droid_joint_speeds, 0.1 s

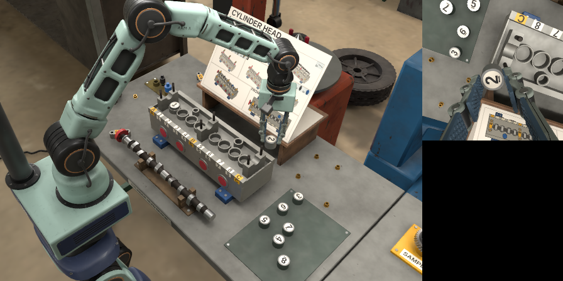R joints 8 34 -18 87 12 60 -67, 539 -198 259, 1 0 -100, -61 80 -1, 34. Torso joints 427. Base. Camera -175 -737 1120, 47 53 -71, 75 -66 0

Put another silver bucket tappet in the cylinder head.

[-0.25, -0.23, 0.23, 0.32, -0.16, -0.08, -0.26, 1.00, 0.000, 0.000, 0.000, 0.00]
